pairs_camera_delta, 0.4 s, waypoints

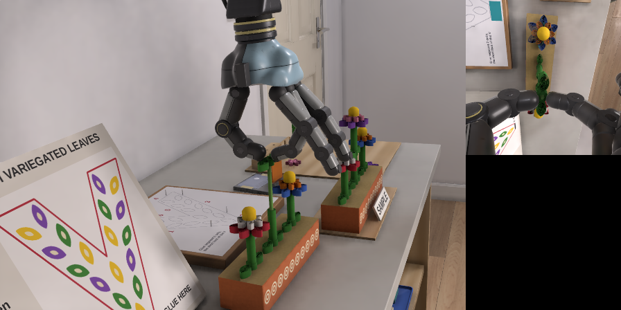R 56 5 825, 13 96 27, 89 1 -45, 9, tips 0 -18 158, 30 106 170, 0 14 160, -30 106 171. Camera 442, -7 -95 -29

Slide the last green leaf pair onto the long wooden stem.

position x=+3 y=+32 z=+11 grip=-9 thumb thumb_x=+0 thumb_y=+2 thumb_z=-1 index index_x=+0 index_y=+0 index_z=+0 middle middle_x=+0 middle_y=-3 middle_z=-2 ring ring_x=+0 ring_y=+0 ring_z=+0
